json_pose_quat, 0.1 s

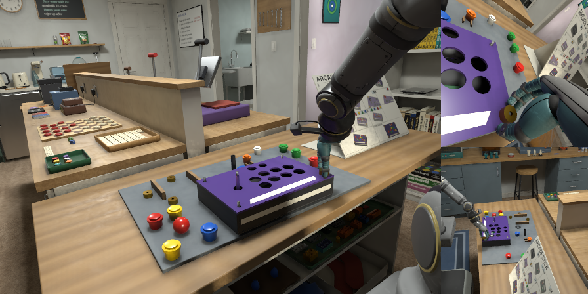R 409 -201 80, -1 0 -100, 67 -74 -1, 30, tips 12 18 105, 20 60 105, 5 60 105. Base. Camera -5 317 358, 82 -47 -31, -51 -86 -6
{"arm": {"position": [0.409, -0.201, 0.080], "rotation": [0.004, -0.933, -0.360, 0.003], "gripper": 0.030, "thumb": [0.012, 0.018, 0.105], "index": [0.020, 0.060, 0.105], "middle": [0.005, 0.060, 0.105]}, "base": [0.000, 0.000, 0.000]}

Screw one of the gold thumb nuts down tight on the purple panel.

{"arm": {"position": [0.409, -0.203, 0.081], "rotation": [0.000, -0.872, -0.489, 0.001], "gripper": 0.029}}
